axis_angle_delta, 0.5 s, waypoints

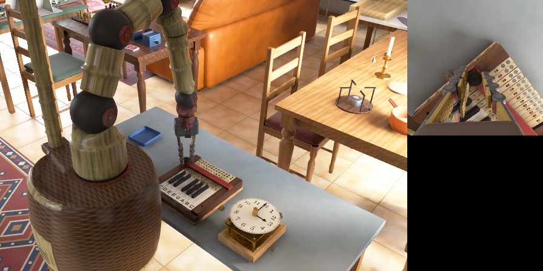R 466 144 79, 0 0 -100, 86 -51 0, 25. Base. Camera -385 -969 1095, 54 64 -54, 77 -64 2

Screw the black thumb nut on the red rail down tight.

position: -0.2 0.1 -0.2; rotation: 0.00 0.00 -1.00 32.9; gripper: 0.0
base: 0.0 0.0 0.0
